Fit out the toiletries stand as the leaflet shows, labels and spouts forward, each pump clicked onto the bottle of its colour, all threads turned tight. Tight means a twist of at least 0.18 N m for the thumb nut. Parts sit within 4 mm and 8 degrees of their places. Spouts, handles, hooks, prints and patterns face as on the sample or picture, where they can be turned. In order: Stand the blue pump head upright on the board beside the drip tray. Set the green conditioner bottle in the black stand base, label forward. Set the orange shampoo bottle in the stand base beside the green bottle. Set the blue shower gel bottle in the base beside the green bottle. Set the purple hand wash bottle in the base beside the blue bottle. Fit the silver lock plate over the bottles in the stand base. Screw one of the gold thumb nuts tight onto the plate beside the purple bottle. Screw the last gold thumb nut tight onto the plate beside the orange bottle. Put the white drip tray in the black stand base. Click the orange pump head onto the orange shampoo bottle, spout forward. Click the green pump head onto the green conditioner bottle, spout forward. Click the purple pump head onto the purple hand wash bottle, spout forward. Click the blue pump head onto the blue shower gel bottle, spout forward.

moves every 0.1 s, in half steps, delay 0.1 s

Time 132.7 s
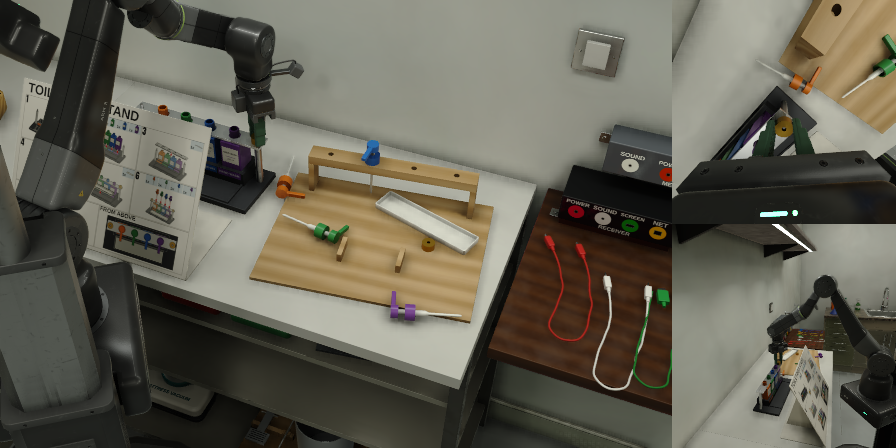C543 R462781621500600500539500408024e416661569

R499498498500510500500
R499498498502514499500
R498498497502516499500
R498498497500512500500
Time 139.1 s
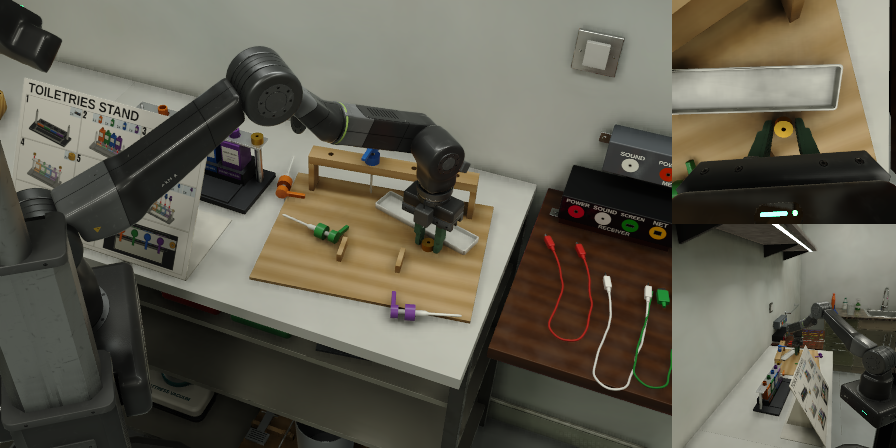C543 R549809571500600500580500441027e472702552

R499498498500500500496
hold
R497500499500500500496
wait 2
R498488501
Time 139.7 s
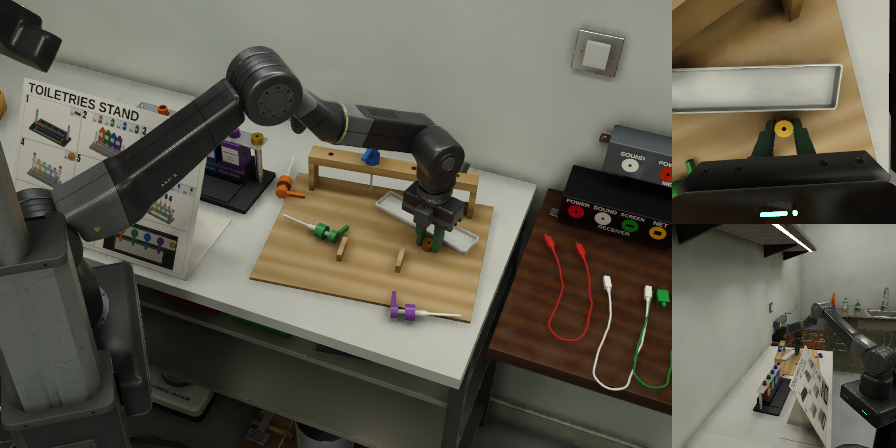C543 R549809571500600500580500441025e472702552

R498474501
R497450499
R493428500
R483406507
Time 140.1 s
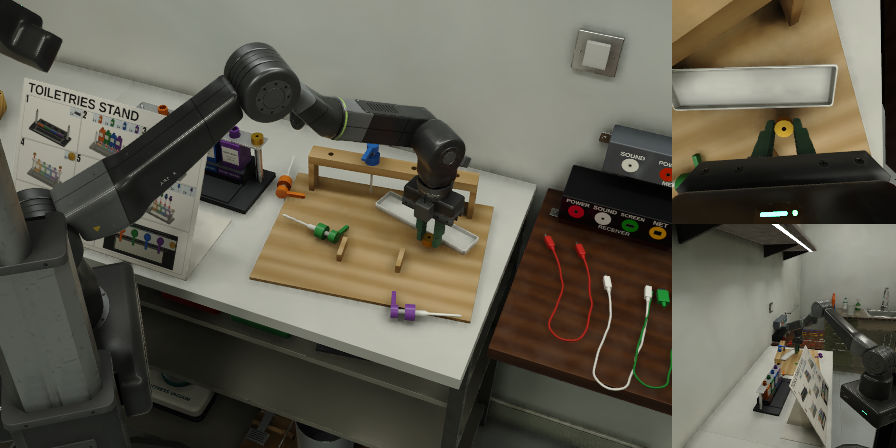C543 R549802571500600500580500441025e470696551

R468394517
R444396528500496500500
R427412538500490500500
R430442536500464500500
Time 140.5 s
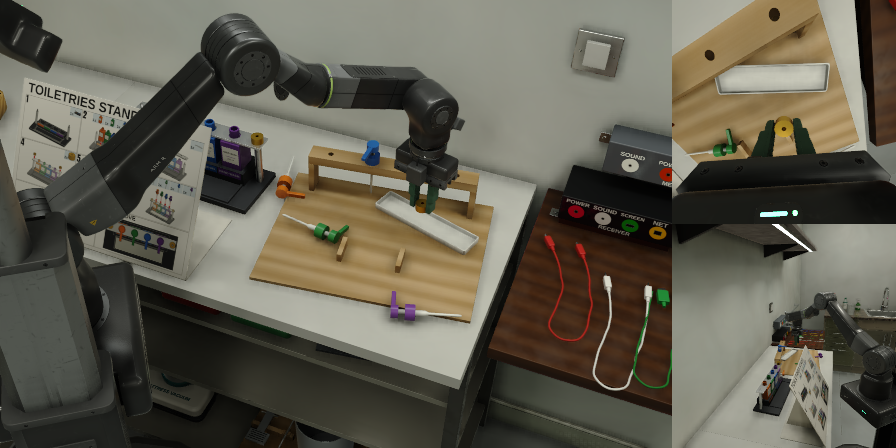C543 R541780576500600500582500442025e458679551

R443470530500438500500
R444484528500428500500
R434488535500428500500
R414490544500430500500
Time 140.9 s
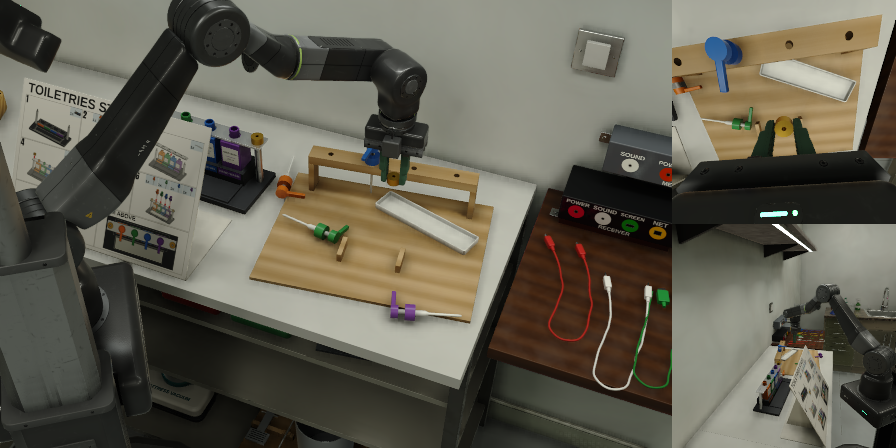C543 R527774583500600500599500483025e449671553

R400494552500430500500
R393494556500430500500
R391496557498430501500
R392496555498430501500
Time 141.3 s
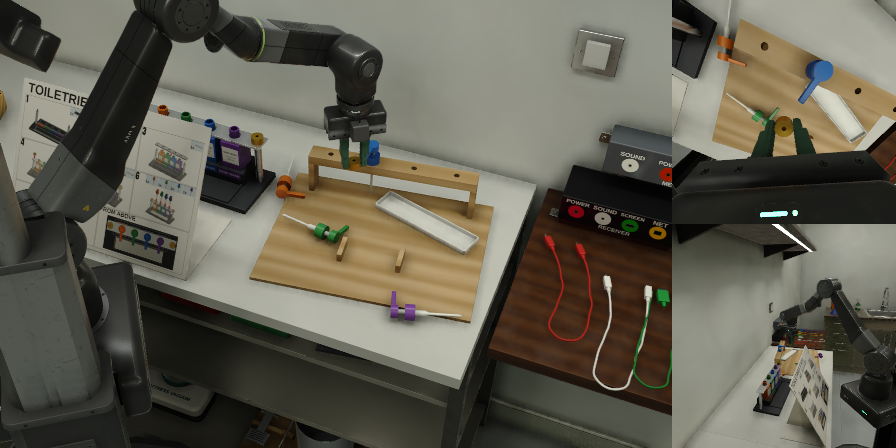C543 R506773594501600500593499536025e436663557

R392496555500430500500
R393494556501430502500
R393496556501430502500
R393496556500430500500
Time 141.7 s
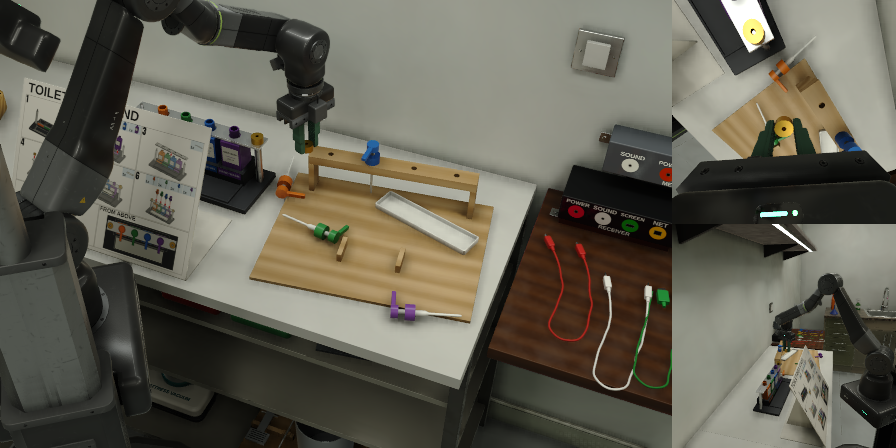C543 R483772607500600500562500578025e423658560

R392496555500430500500
R392494555501430502500
R392496555501430502500
R393496556500432500500
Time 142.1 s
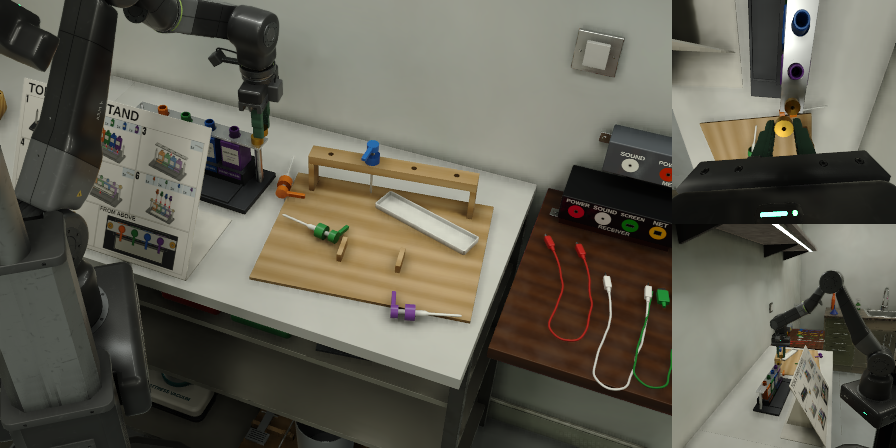C543 R459772619500600500514500599025e410656564

R392494555500432500500
R394494553501430502500
R394496553501430502500
R395496555500430500500
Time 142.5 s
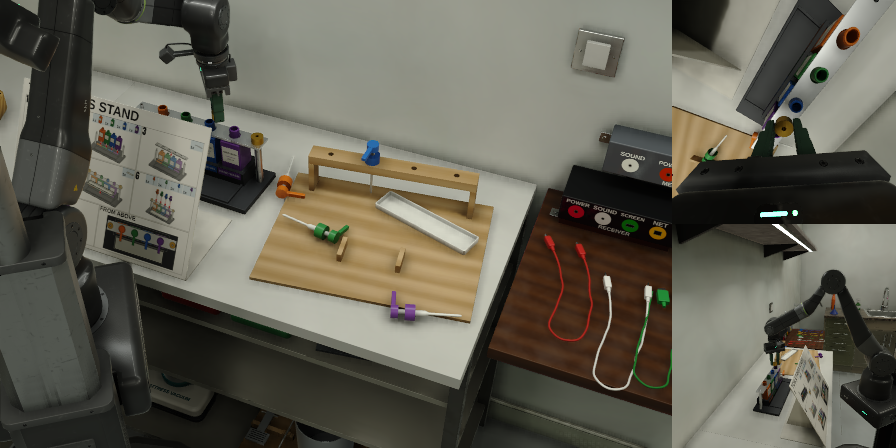C543 R436771631500600500462500592025e399656568

R393494556500430500500
R392494555501430502500
R397496551501430502500
R415498542500434500500
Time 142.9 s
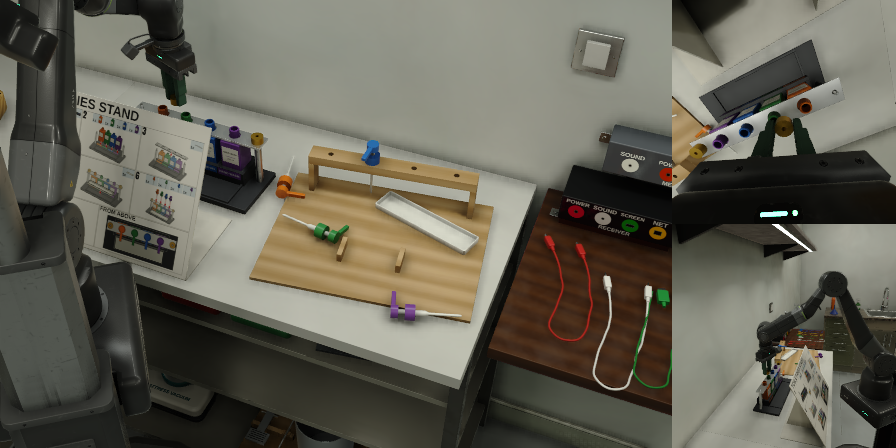C543 R413771644500600500420501560025e388658573

R435500532500442500500
R453514523501464502500
R464526518
R478530510
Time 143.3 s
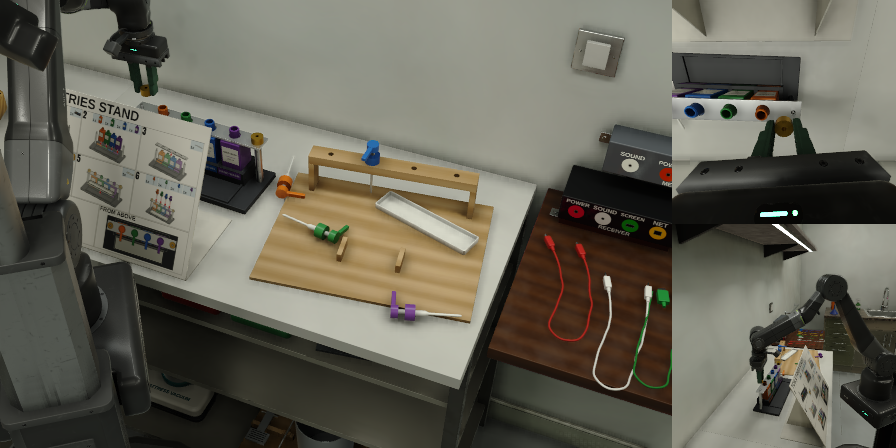C543 R400773651500600500404500529025e383661577

R491524504
R499514498
hold
R501500497
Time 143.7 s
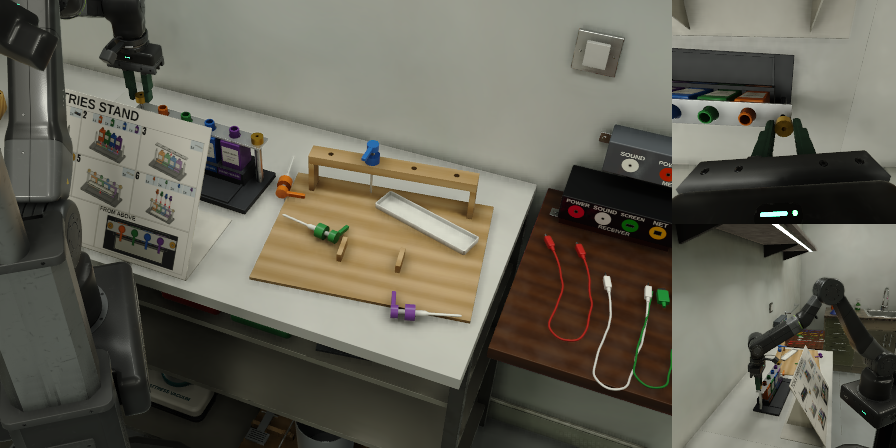C543 R398778652500600500404500529025e382663579

R501500497
hold
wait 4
R498498497
R497498492
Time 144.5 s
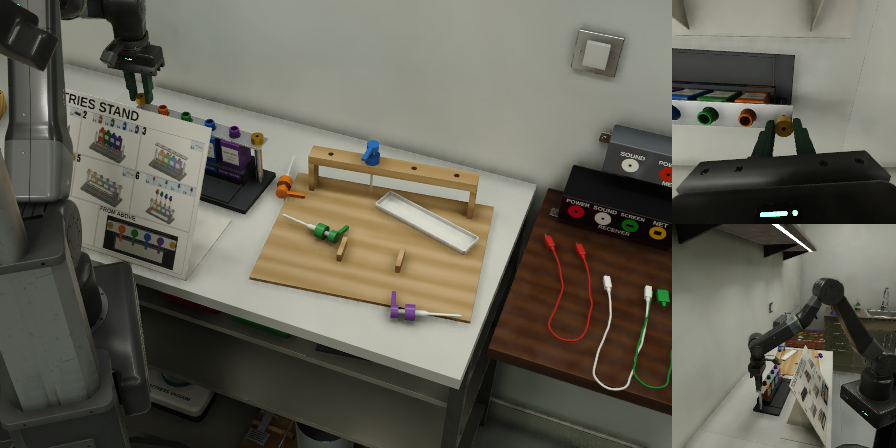C543 R398778652500600500404500530025e382663580

R498502489
R497504492
R498506497
R499508498
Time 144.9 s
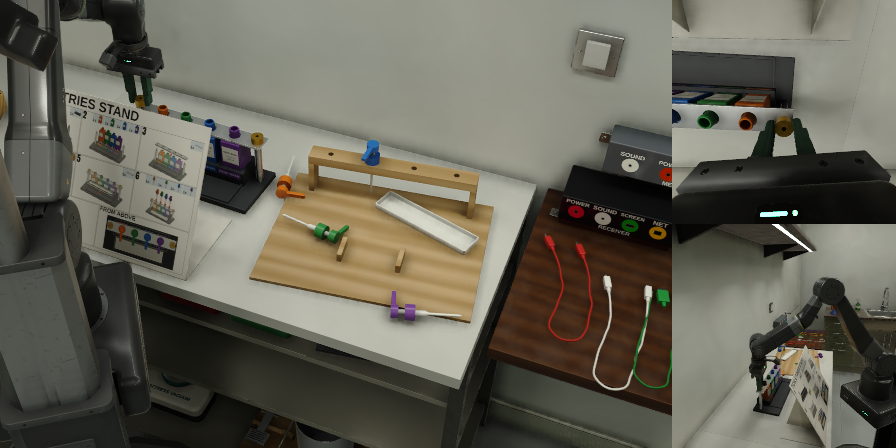C543 R397779651500600500404500530025e382663579

R501510497
R501508497
R499498498
hold
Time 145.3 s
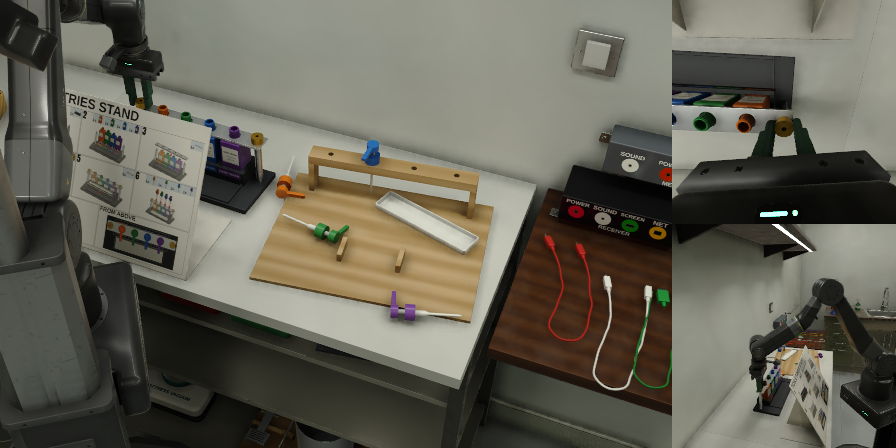C543 R398780651500600500404500529025e382664580

hold
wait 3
R501498497500524500505
R501498497500552500500
R501498497500580500500
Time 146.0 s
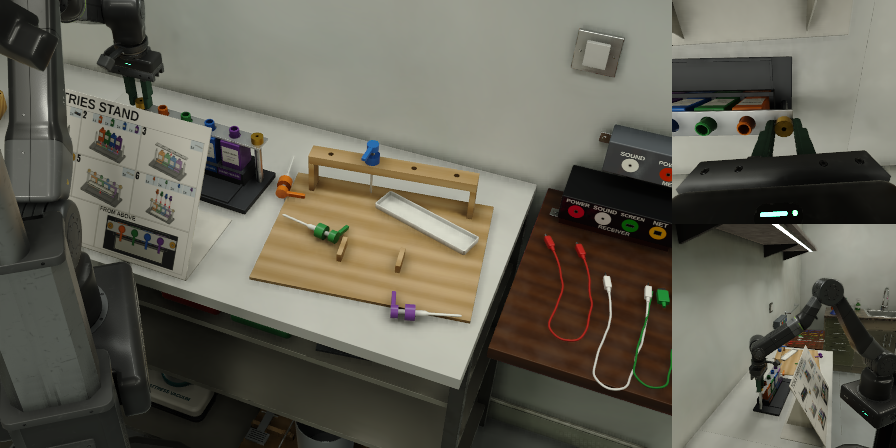C543 R398780651500600500412500547025e382664580

R501498497500598500500
R501498497500606500500
R501498497500608500500
R501498497500608500500
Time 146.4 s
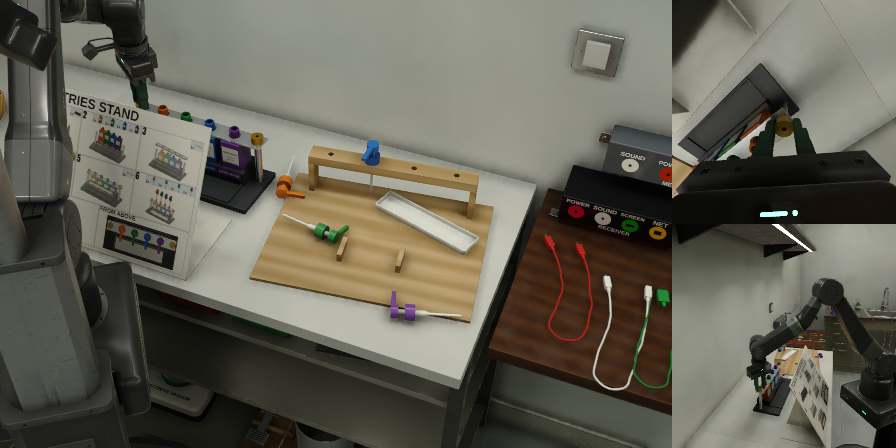C543 R397780651500600500469500595025e382664580

R501498497500608500500
R501498497500608500500
R501498497500608500500
R501498497500608500500
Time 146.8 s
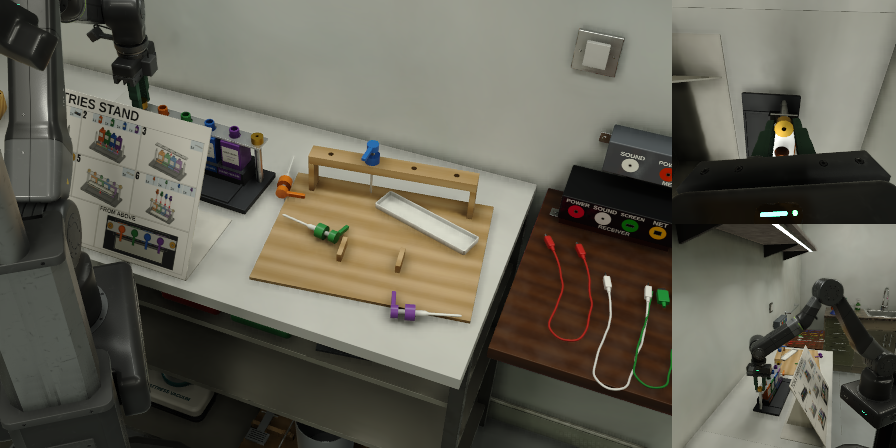C543 R397780651500600500547500588025e382664580

R499498496500608500500
R499498496500608500500
R499498496499608498500
R499498496499610498500
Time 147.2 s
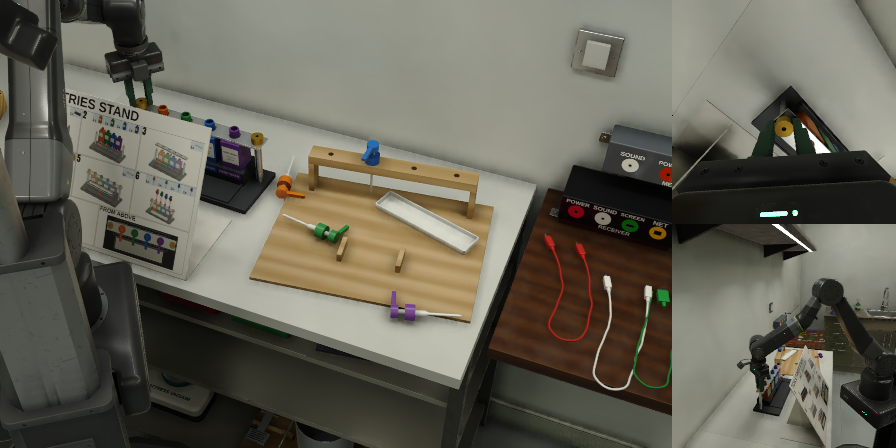C543 R398780651500600500596500527025e382664580

R499498496500610500500
R499498496500608500500
R499498496500608500500
R499498496500608500500
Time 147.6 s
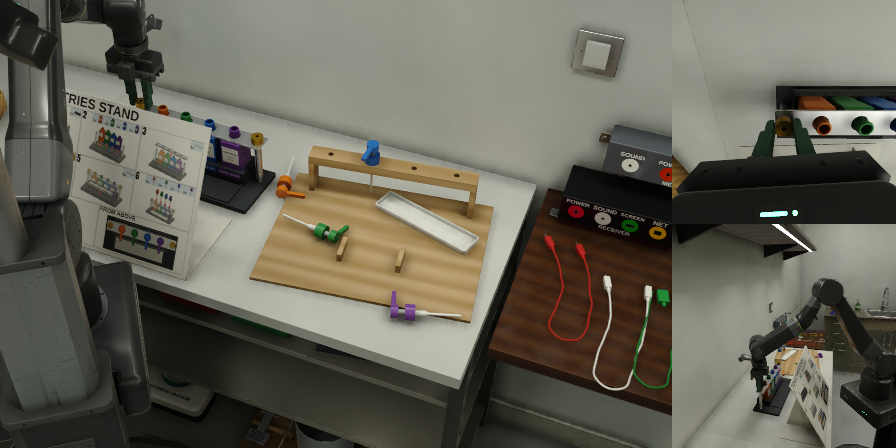C543 R398780651500600500585500448025e382664580

R499498496499608498500
R499498496499608498500
R499498496500608500500
R499498496500608500500
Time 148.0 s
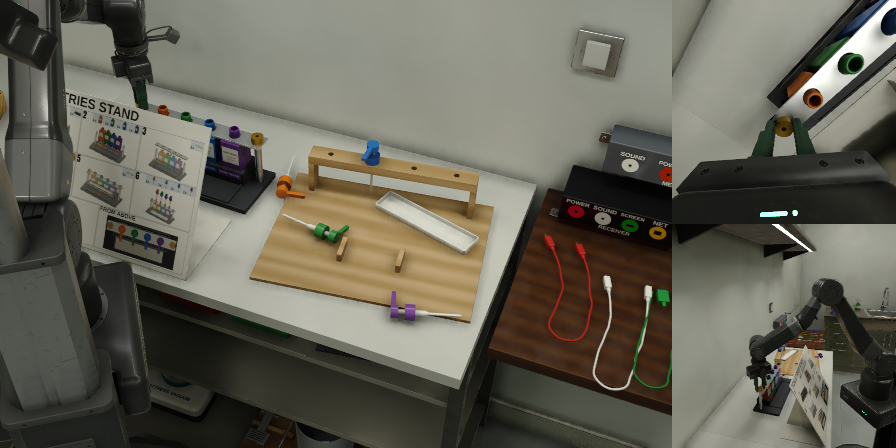C543 R398780651500600500521500402025e382664580

R499498496499608498500
R498498497499608498500
R498498497500608500500
R498498497500608500500
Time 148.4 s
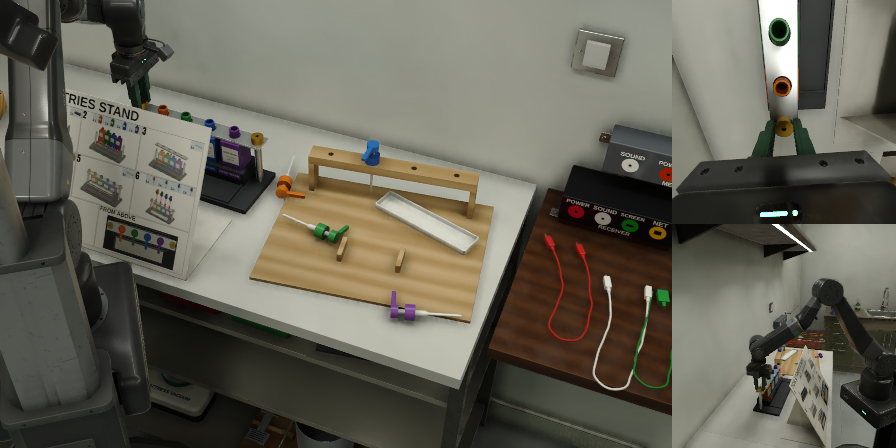C543 R398780651500600500444500417025e382664580

R499498498500606500500
R501498497500588500500
R501498497500566500500
R499498498500536500500
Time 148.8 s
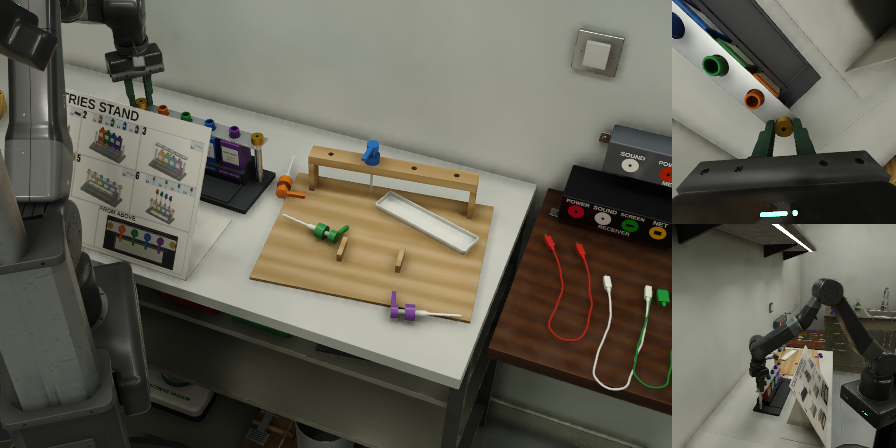C543 R398780651500600500405500469025e382664580

R499498498500512500500
hold
hold
R499498498500500500512
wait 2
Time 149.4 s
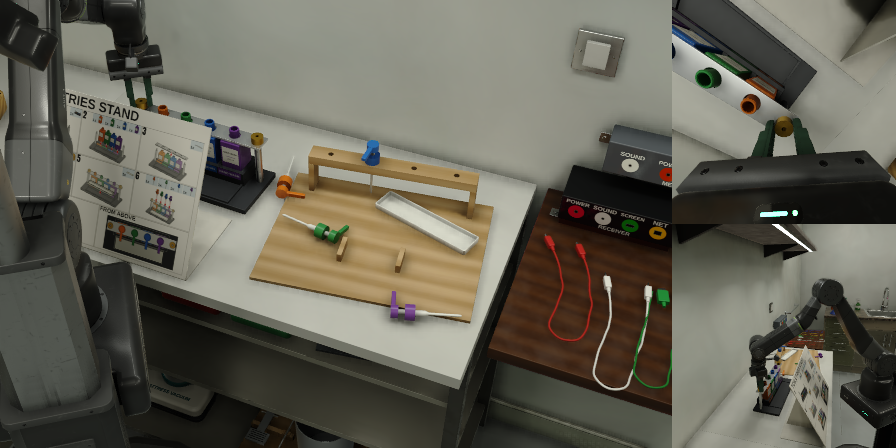C543 R398780651500600500403500474025e382664580

hold
R499498496500486500500
R499498496500460500500
R501498497500430500500
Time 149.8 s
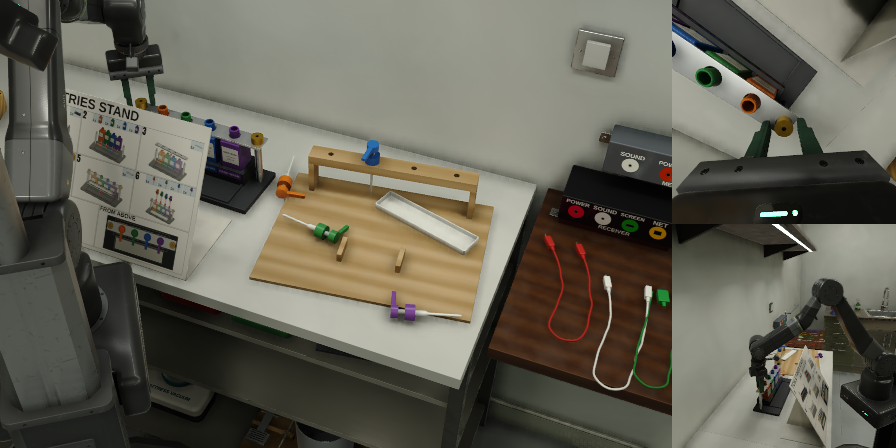C543 R398780651500600500406500466037e382664580

R499500498500404500500
R499500498500388500500
R499498498500384500500
R501498497500384500500
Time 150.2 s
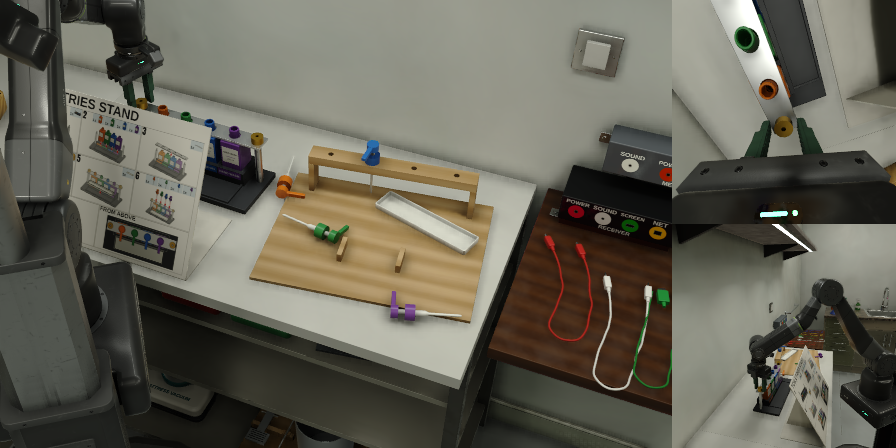C543 R397781651500600499453500412037e382664580

R501498497500382500500
R499498498500382500500
R499498498500384500500
R499498498500384500500
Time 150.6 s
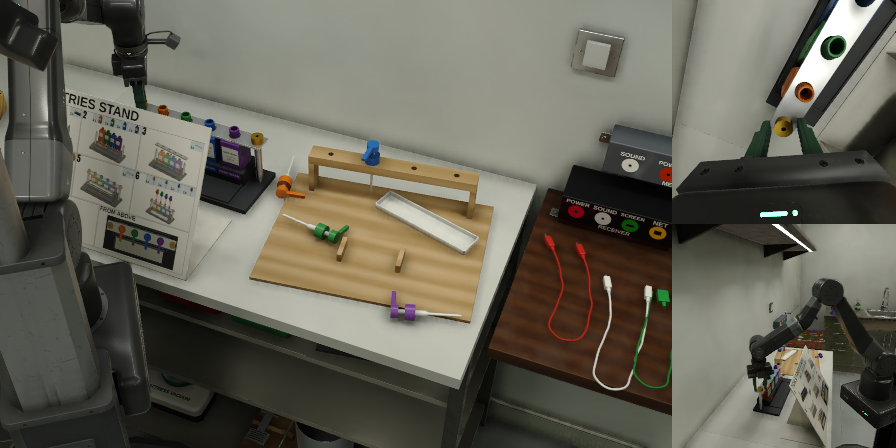C543 R397780651501600500537500407037e382664580

R501498497500382500500
R501498497498382501500
R499498498498384501500
R499500498500384500500
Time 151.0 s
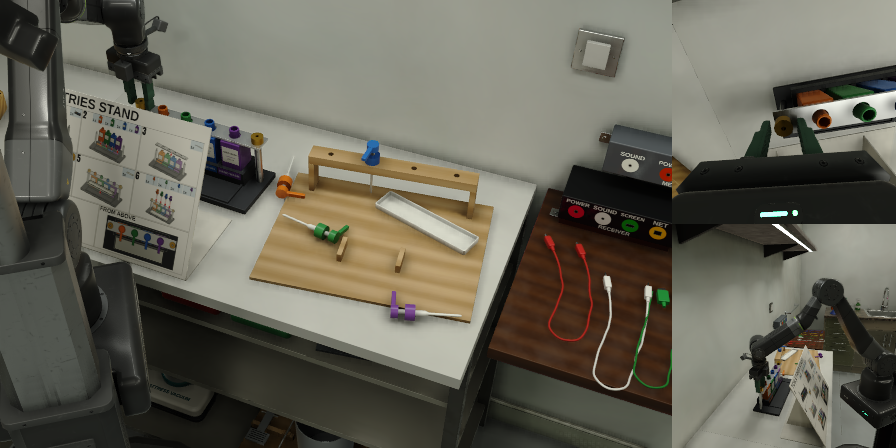C543 R398780651500600500595500470037e382664580

R499498498500382500500
R501498497500382500500
R501498497500384500500
R498498497500384500500
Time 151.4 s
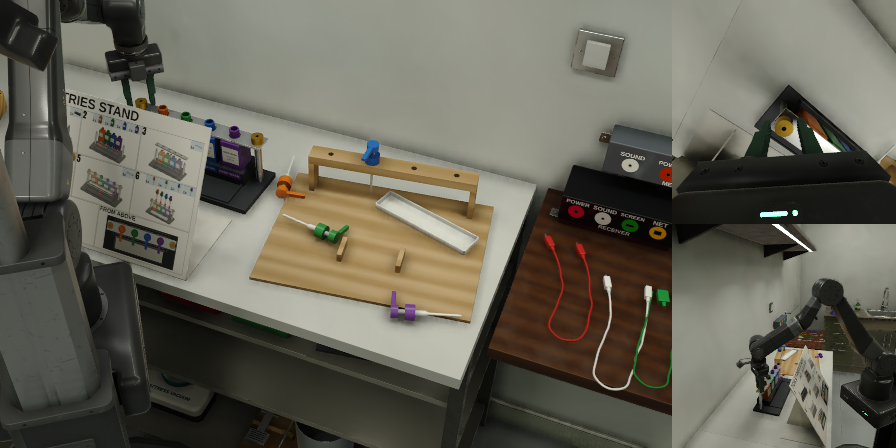C543 R398780651500600500584500554037e382664580

R498498497500382500500
R499498498500382500500
R501498497500384500500
R501500497500384500500
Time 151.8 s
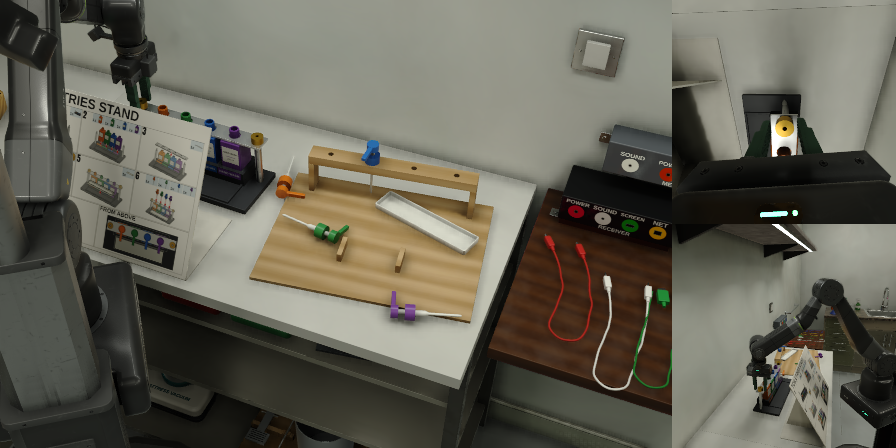C543 R397780651500600500512500599037e382664580

R499500498500382500500
R499498498500382500500
R499498498500384500500
R501498497500396500484
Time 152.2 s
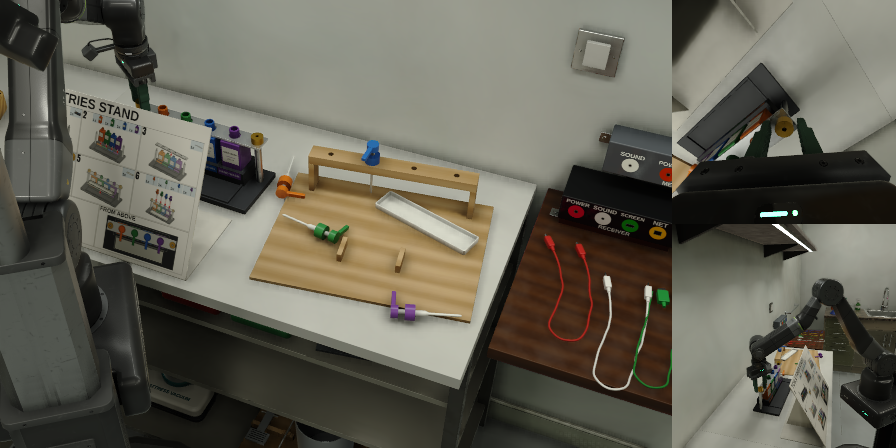C543 R397780651500600500431500573037e382664580

R499498498500416500500
R499498498500444500500
R499498498500474500500
hold
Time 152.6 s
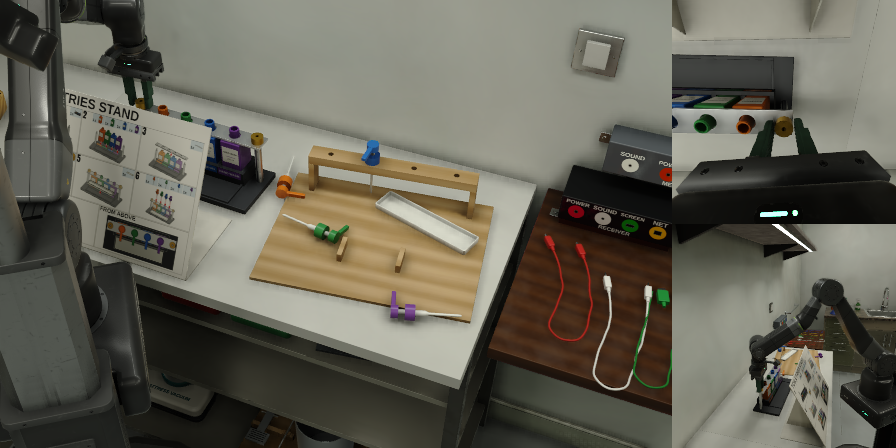C543 R397780651501600500404501527024e382664580

hold
R501498497500502500497
hold
R501498497500500500500
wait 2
R499498498500524500500
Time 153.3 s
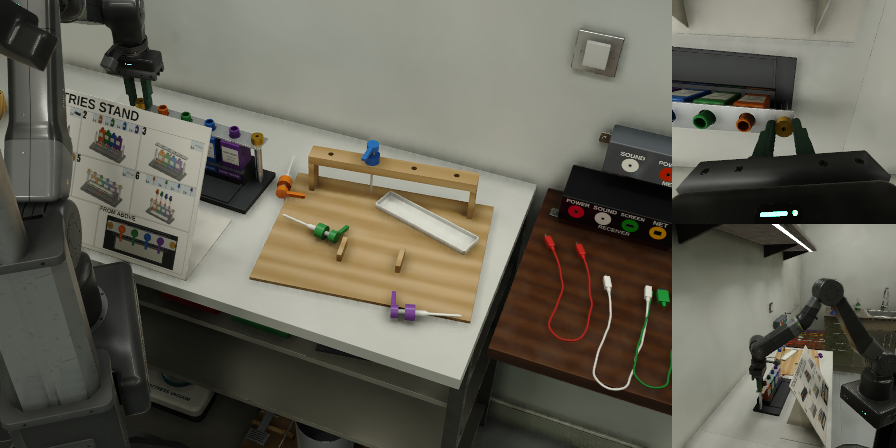C543 R398780651500600500404501527024e382664580

R499498498500554500500
R499498498500580500500
R501498497500598500500
R501498497500606500500
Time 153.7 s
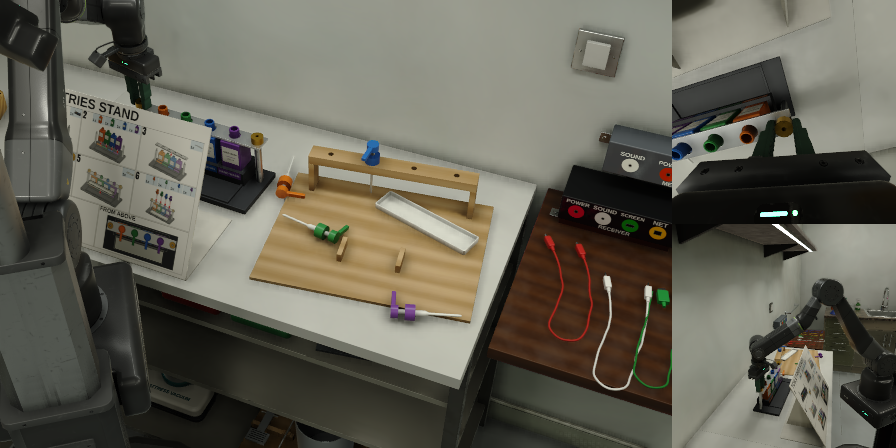C543 R397780651500600500432501573024e382664580

R501498497502608499500
R501498497502610499500
R501498497500610500500
R501498497500608500500
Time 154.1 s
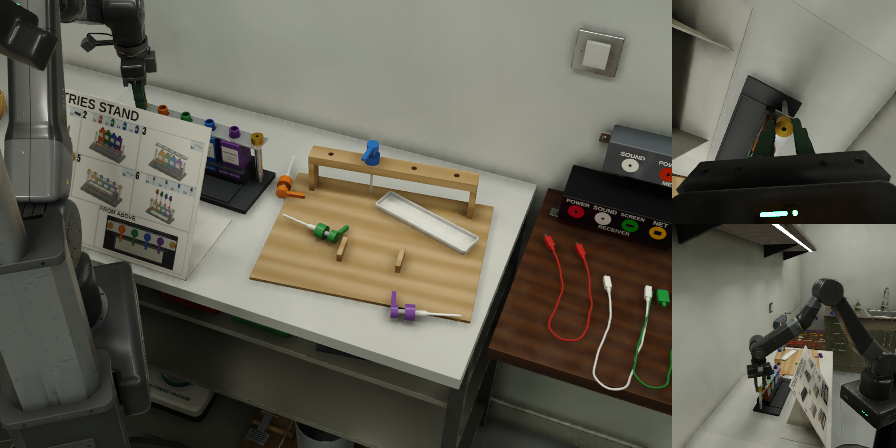C543 R397780651500600500507500600024e382664580

R501498497500608500500
R501498497500610500500
R501498497502610499500
R499498496502608499500
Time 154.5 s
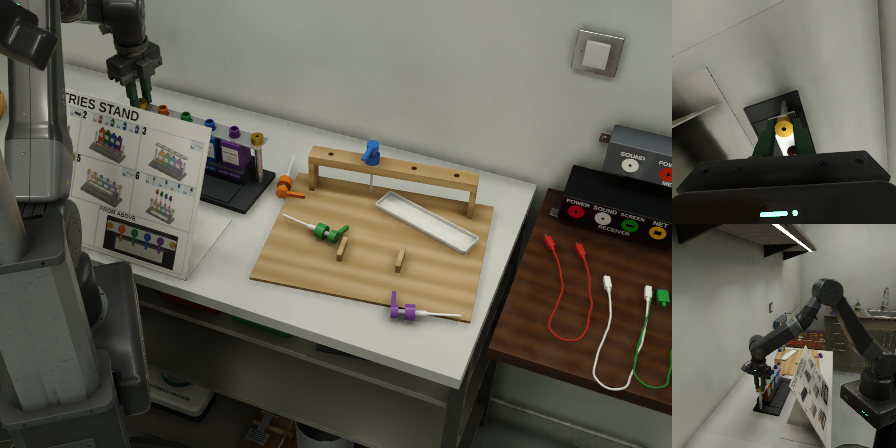C543 R397780651500600500577500563024e382664580

R499498496500608500500
R499498496500610500500
R499498496500610500500
R499498496500608500500
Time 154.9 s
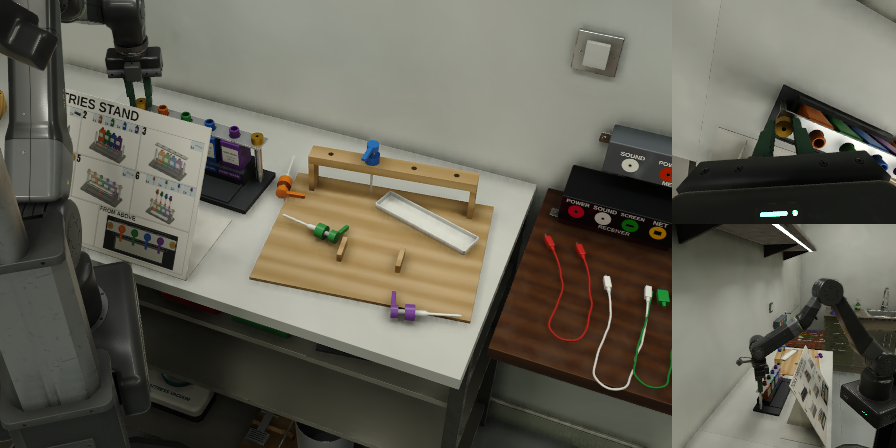C543 R398780651500600500599500487024e382664580

R499498496500608500500
R499498496500608500500
R499498496500608500500
R499498496500610500500
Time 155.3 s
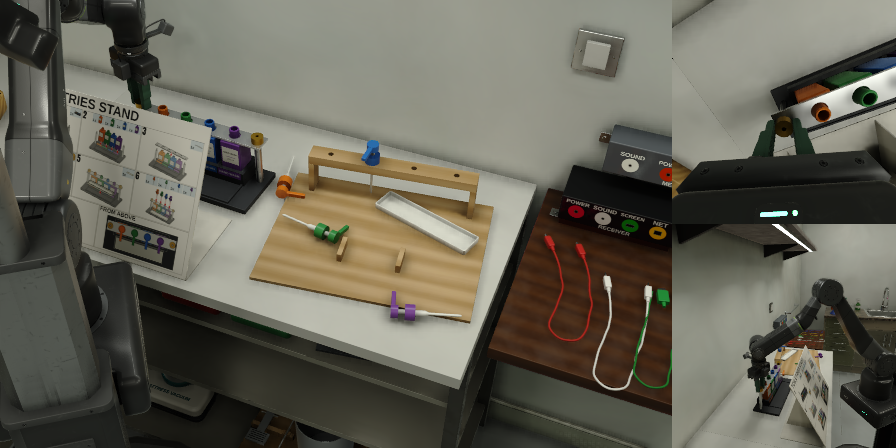C543 R398781651500600500559500419024e382664580

R499498496500610500500
R498498497500608500500
R498498497500608500500
R498498497500608500500
